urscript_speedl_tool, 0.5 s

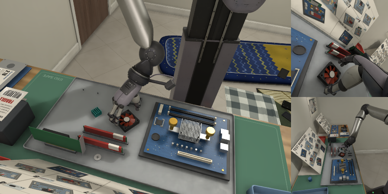R -26 520 415, 0 100 0, -76 0 -65, 72, tips 12 -3 105, 20 82 105, 6 81 105, -8 34 55. Base. Camera 1361, 4 73 69, 100 -6 0

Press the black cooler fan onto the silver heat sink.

speedl(in_tool([0.001, 0.001, 0.029, 0.00, 0.00, 0.00]), a=5)
rq_move(27)
set_thumb([0.000, 0.000, 0.000])
set_index([0.000, 0.000, 0.000])
set_middle([0.000, 0.000, 0.000])
set_ring([0.000, 0.000, 0.000])
set_base([0.000, 0.000, 0.000])
